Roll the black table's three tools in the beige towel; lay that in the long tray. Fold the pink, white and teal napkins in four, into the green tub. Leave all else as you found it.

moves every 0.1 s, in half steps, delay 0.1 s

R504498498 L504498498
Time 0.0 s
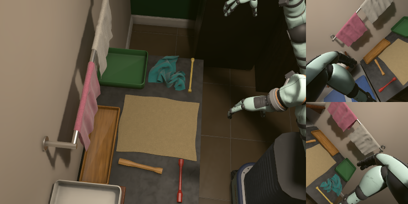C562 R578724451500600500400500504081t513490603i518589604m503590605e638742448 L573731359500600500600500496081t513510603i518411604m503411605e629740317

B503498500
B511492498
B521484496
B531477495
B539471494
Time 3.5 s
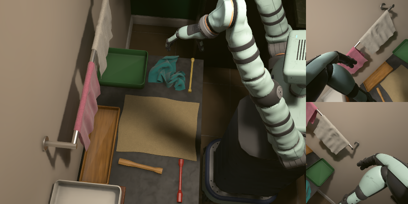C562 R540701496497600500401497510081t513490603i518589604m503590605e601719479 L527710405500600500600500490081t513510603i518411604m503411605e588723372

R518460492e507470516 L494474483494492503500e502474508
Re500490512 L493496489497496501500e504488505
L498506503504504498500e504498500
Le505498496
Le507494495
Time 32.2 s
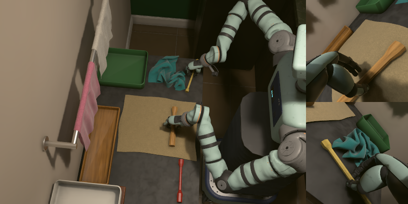C562 R554866478500600500401500513004t517529604i518547605m504545604e615794534 L528858404500600500599500488029t513481604i518440605m504440605e578838335

L510468439500498500500
L510482427
L509490422498498499500
Rt500509497 L507494421498498499500
L507494421
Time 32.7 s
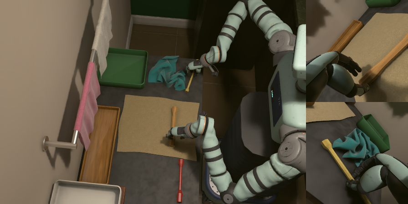C562 R554866478500600500401500513004t517529604i518547605m504545604e615794534 L531852386500600501599500490029t513481604i518440605m504440605e582838322

L510496420
L509496422500498500500
L509496422
L507496421498498499500
L506498422
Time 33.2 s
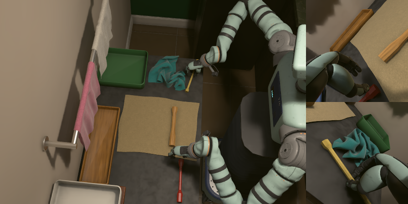C562 R554866478500600500401500513004t517529604i518547605m504545604e615794534 L533852364500600501600500491029t513481604i518440605m504440605e592835304

L508506423500498500500
L508516428
L506524439
L504528449
L503524463
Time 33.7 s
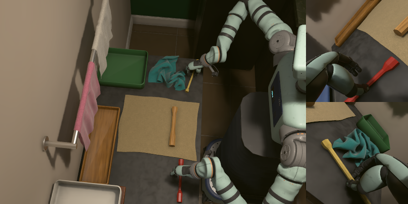C562 R554866478500600500401500513004t517529604i518547605m504545604e615794534 L534856345500600501600500492029t513481604i518440605m504440605e605830290

L503518476
L503508488
Rt499509497
hold
hold
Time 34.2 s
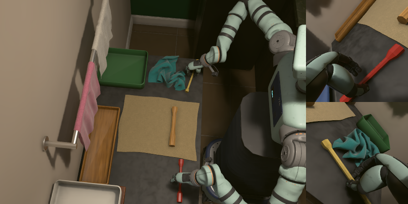C562 R554866478500600500401500513004t517529604i518547605m504545604e615794534 L534860341500600501600500492029t513481604i518440605m504440605e610829287

hold
hold
L501498503
hold
L502496501
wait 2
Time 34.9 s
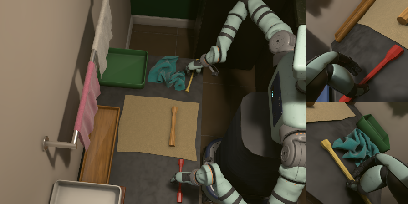C562 R554866478500600500401500513005t516529604i518547605m504545604e615794534 L534860341500600500600500492029t513481604i518440605m504440605e610830287

L503508499
L503518499
L503522499
L503520499
L502510501
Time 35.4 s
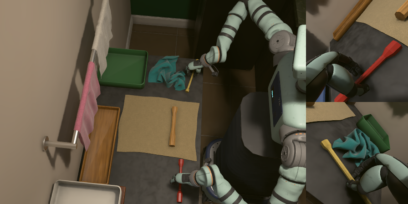C562 R554866478500600500401500513005t516529604i518547605m504545604e615794534 L534864341500600501600500492029t513481604i518440605m504440605e611831288

hold
L503498499
hold
Lt500497500i500502500m500502500
Lt500492500i500508500m500508500
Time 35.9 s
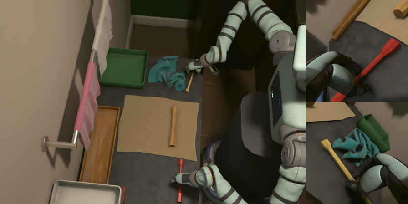C562 R554866478500600500401500513005t516529604i518547605m504545604e615794534 L535865341500600500600500492029t513481604i518440605m504440605e612832288

Lt500489500i500511500m500511500
Lt500497500i500501500m500501500
Lt500493498i499504499m500501499
Lt500498500i500504500m500504500
Lt500499500i500502500m500502500
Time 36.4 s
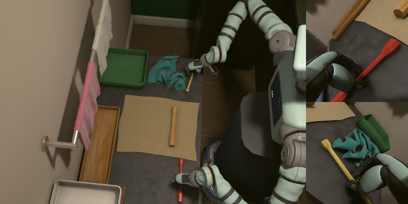C562 R554866478500600500401500513005t516529604i518547605m504545604e615794534 L535865341500600500600500492012t513472604i518447605m504446605e612832288

Lt500497499i500503499m500502499
Lt501493498i500504498m500501499
Lt501494498
Lt500494499i500504499m500502500
hold
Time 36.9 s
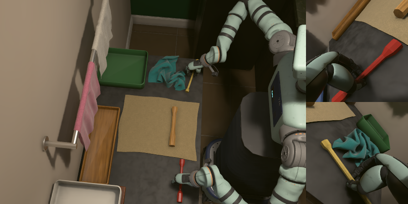C562 R554866478500600500401500513005t516529604i518547605m504545604e615794534 L535865341500600500600500492008t513470603i518450605m504449605e612832288

Lt500494498i499505499m500503499
L500494500
L500482500t501493498m500504499
L499468502i500505498m500503499
L496458511
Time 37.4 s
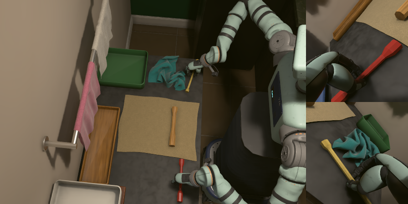C562 R554866478500600500401500513005t516529604i518547605m504545604e615794534 L534863341500600500600500492007t513470604i517450605m504450605e611831288

L490454524
L484464539
L480478551
L479486555
L480488558
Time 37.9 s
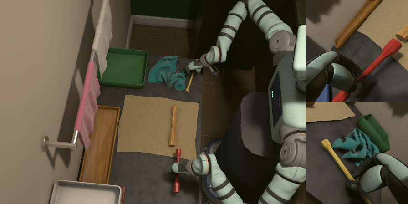C562 R554866478500600500401500513005t516529604i518547605m504545604e615794534 L530854351500600500600500492007t513470604i518451605m504450605e601831292

L482490559
L483492557
L484492558
L486494559
L488496560
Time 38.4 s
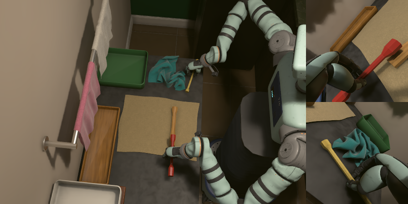C562 R554866478500600500401500513005t516529604i518547605m504545604e615794534 L524853367500600500600500492007t513470604i518451605m504450605e588834306

L491496559
L495496560
L497498561
L497500561
L497500561500502500500
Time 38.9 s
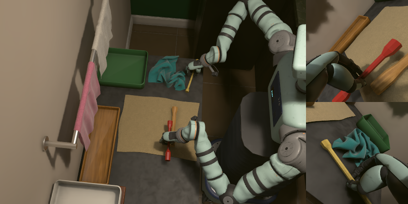C562 R554866478500600500401500513004t516529604i518547605m504545604e615794534 L522853384500600500600500492007t513470604i518451605m504450605e580836320

L498502559
L498504559
L501508558
L501516554e488496537
L502526536
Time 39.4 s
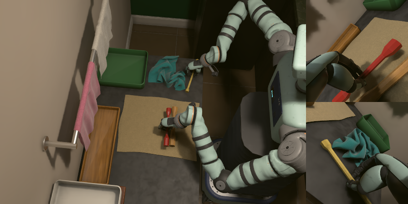C562 R554866478500600500401500513004t516529604i518547605m504545604e615794534 L521856401501600500600499491007t513470604i518451605m504450605e576836335

L503534518
L503530506
L503520502
L503508499
hold
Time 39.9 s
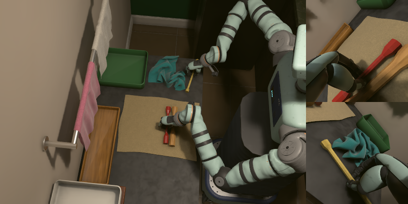C562 R554866478500600500401500513004t516529604i518547605m504545604e615794534 L521864406500600500600500491007t513470604i518451605m504450605e576837338

L501498498
hold
Rt499507498i499495498m500498499 Lt500494498i500503499
Rt500503500i500498500m500499500 Lt500498500i500501500m500501500
Rt500499500i500501500m500501500 Lt500501500i500499500m500499500
Rt500499500i500501500m500501500 Lt500501500i500499500m500498500
Rt500498500i500502500m500502500 Lt500502500i500498500m500498500
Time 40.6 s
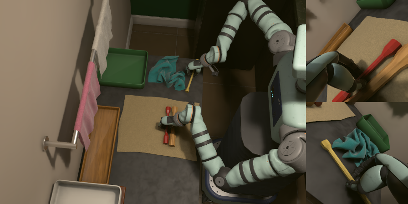C562 R554866478500600500401500513007t516528605i518548606m504546605e615794534 L521864406500600500600500491009t513471604i518450605m504449605e576837338

Rt500498500i500503500m500503500 Lt500502500i500498500m500497500
Rt499494500i500507500m500508500 Lt500502500i500498500m500498500
Rt498492499i500509499m500509500 Lt500502500i500499500
Rt497492500i500506500
Rt497495500
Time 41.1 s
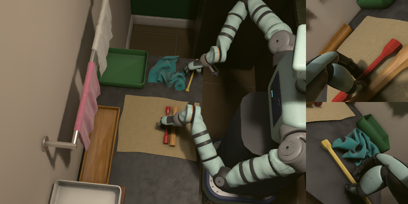C562 R554866478500600500401500513021t515522604i518555605m504554605e615794534 L521864406500600500600500491014t513474604i518447605m504447605e576837338

Rt498501500
hold
hold
hold
Rt500501500 Lt501501500
L502498497
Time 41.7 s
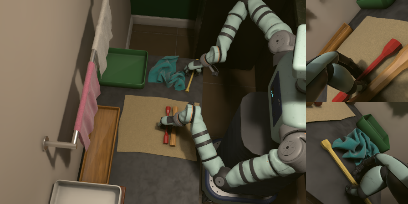C562 R554866478500600500401500513023t513521604i518557605m504556605e615794534 L521864406500600500600500491015t513474604i518447605m504447605e576837338

R502498497i499500500
L502496497
Lt500499500
Ri500499500 Lt499500500
hold
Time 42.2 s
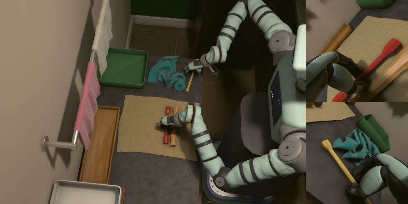C562 R554866478500600500401500513022t513522604i517557605m504556605e615794534 L521864405500600500600500491015t513474604i518447605m504447605e576837338

hold
R504496498500504500500 L501480498
R504496498500508500500 L500462496
R502498497500510500500 L503448488i500499500
R500498496500510500500 L508442479t500501500m500499500
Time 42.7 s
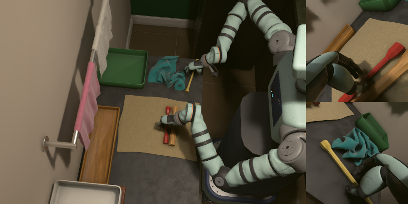C562 R554866478500600500401500517022t513522604i517556605m504556605e615795533 L521859405500600500600500491015t513474604i518447605m504446605e575836338

R502496497502508501500i501501500 L516452461e501496475
R502496497502506501500 L522466443i500499500
R502496497500506500500i500501500 L524476431
R502496497500506500500 L527484430500500500500t500501500
R502496497500504500500 L527488430
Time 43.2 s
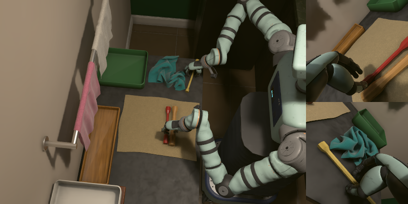C562 R554866477500600500403500524022t513522604i518557605m504556605e614796533 L525849392500600501600500491017t513475604i518446605m504446605e578837330

R501498498500504500500 L529492431
R503498499500506500500 L531496432498502499500
R504496498502506501500 L531500432
R502496497502504501500 L532500433
R501496498500504500500 L534500434
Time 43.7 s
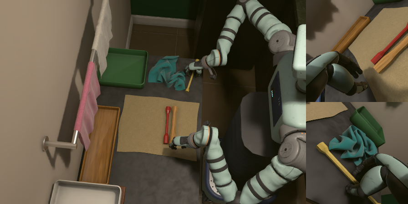C562 R555865477499600500404499529022t513522604i517557605m504556605e613798532 L533848373500600501599501490018t512476604i518446605m504446605e587838314

R501496498500504500500 L530498441500502500500
R501498498500504500500 L527498451
L522498462
L515498474
L508498486
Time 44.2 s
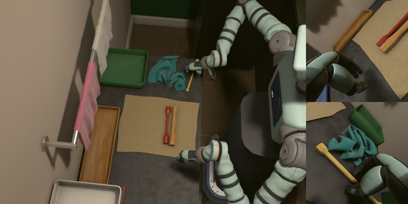C562 R555865477500600500405500531022t513522604i518557605m504556605e612799532 L540848360499600501599501489018t512476604i518446605m504446605e598837301

L503498495498500499500
hold
hold
R503496499t500502500i500497500m500498500
Rt500504500i500495500m500496500
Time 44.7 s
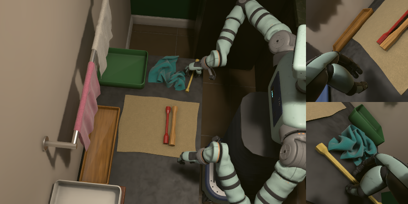C562 R554866477500600500405500531022t513522604i517557605m504556605e612799532 L541848359500600500599500489018t512476604i518446605m504446605e599836299

Rt500504500i500495500
Rt500504500i500495500m500496500
Rt500504500i500495500m500496500
Rt500504500m500496500
Rt500504500
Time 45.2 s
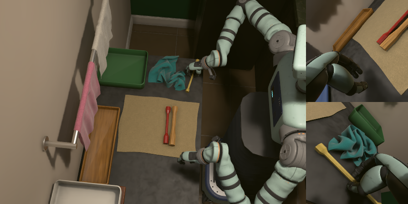C562 R555865477500600500405500531010t513528604i517549606m504550605e612798532 L541848359500600500599500489018t512476604i518446605m504446605e599836299

Rt500503499i500497499m500499500
Rt500507498i500494498m500499499
Rt500508497i500493498m500498499
Rm500497499
Rt501508498
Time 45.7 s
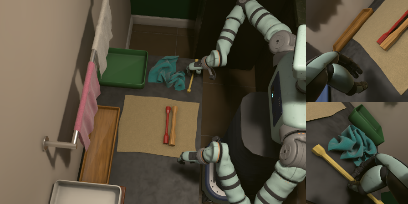C562 R555865477500600500405500531006t513530604i518547605m504549605e612798532 L541848359500600500599500489018t512476604i518446605m504446605e599836299

hold
hold
hold
R503484499
R505468496t501507498i499495498
